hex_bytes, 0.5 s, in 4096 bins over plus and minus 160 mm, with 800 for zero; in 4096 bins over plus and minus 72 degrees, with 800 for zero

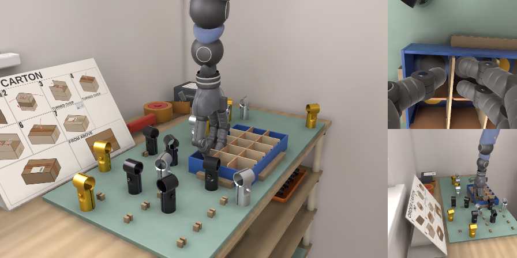R 40 405 855, 4 100 6, 54 -8 84, 14, tips 0 -19 176, 15 17 178, -15 17 178. Base. Camera 470, 0 38 93, 100 1 0

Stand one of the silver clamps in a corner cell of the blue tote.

86F70A5857DA7E1946BD08007538098008BA8028008B9802800800800
